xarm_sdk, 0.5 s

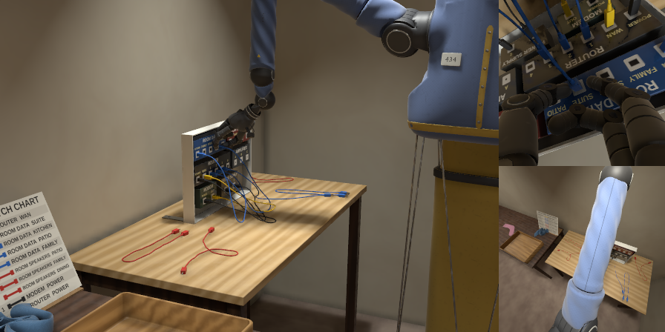R 248 -901 1097, 13 -72 -68, 91 -18 36, 1, tips 0 -28 173, 15 16 177, -15 -25 119. Base. Camera 2126 532 1573, -80 -55 -23, -57 82 0
arm.set_servo_cartesian([248.5, -901.1, 1097.3, 152.1, 39.2, 60.3])
arm.set_gripper_position(5)
arm.move_thumb(0.0, -27.9, 172.9)
arm.move_index(15.2, 16.3, 177.3)
arm.move_middle(-15.2, -25.4, 118.8)
base.move(0.0, 0.0, 0.0)

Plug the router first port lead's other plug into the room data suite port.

arm.set_servo_cartesian([248.3, -904.5, 1096.8, 152.1, 39.2, 60.2])
arm.set_gripper_position(0)
arm.move_thumb(0.0, -26.3, 172.6)
arm.move_index(15.2, 9.7, 179.9)
arm.move_middle(-15.2, -25.4, 118.6)
